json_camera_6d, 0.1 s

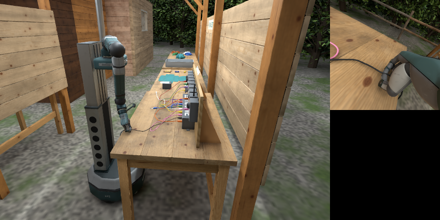R -242 154 1347, 33 87 36, -4 40 -92, 0, tips 18 38 105, 20 50 107, 6 44 64. Base. Camera 1509, 1 -92 -39
{"arm": {"position": [-0.242, 0.154, 1.347], "rotation": [0.941, -0.292, -0.168, -0.041, 0.397, -0.917], "gripper": 0.000, "thumb": [0.018, 0.038, 0.105], "index": [0.020, 0.050, 0.107], "middle": [0.006, 0.044, 0.064]}, "base": [0.000, 0.000, 0.000]}

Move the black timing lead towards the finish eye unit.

{"arm": {"position": [-0.242, 0.150, 1.346], "rotation": [0.941, -0.293, -0.168, -0.039, 0.398, -0.917], "gripper": 0.001, "thumb": [0.019, 0.049, 0.100], "index": [0.021, 0.040, 0.101], "middle": [0.006, 0.045, 0.062]}, "base": [0.000, 0.000, 0.000]}
